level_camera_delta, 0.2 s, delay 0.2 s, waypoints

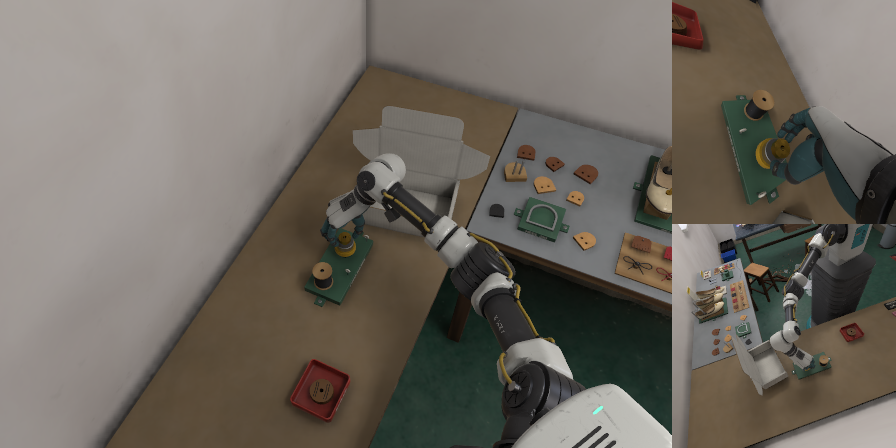R -27 1160 782, -1 100 0, -96 -1 -28, 37, tips 15 21 124, 23 73 126, 6 73 125, -10 41 66, -21 39 60. Base. Camera 2051, -3 82 58, 100 4 0

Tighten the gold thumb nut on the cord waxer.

R499499499500487500501t500500500i501500500m500500500r500500500l500500500 B500500500
